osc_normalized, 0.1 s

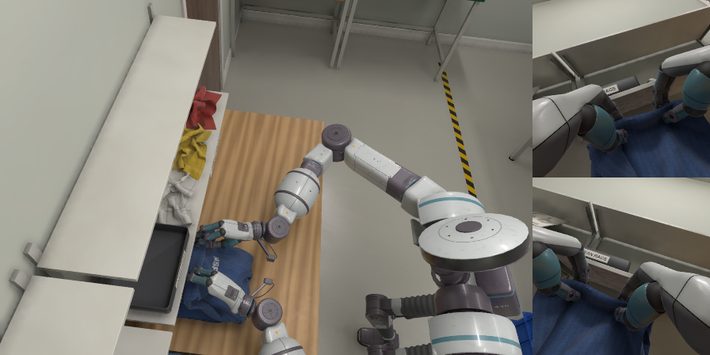R 878 -59 990, 84 31 -44, 46 0 89, 2, tips 23 49 151, 30 70 154, 6 72 154. L 880 53 989, 84 -31 -45, -47 0 -88, 1, tips 23 -49 152, 29 -71 154, 6 -71 154. Base. Camera 692 512 2194, 0 -59 -81, -99 -10 7

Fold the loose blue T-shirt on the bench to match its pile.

[0.045, -0.004, -0.045, 0.000, 0.000, 0.000, 1.00, 0.000, 0.000, 0.000, 0.000, 0.000, 0.000, 0.000, 0.000, 0.000, 0.052, -0.003, -0.040, 0.000, 0.000, 0.000, 1.00, 0.000, 0.000, 0.000, 0.000, 0.000, 0.000, 0.000, 0.000, 0.000, 0.000, 0.000, 0.000]
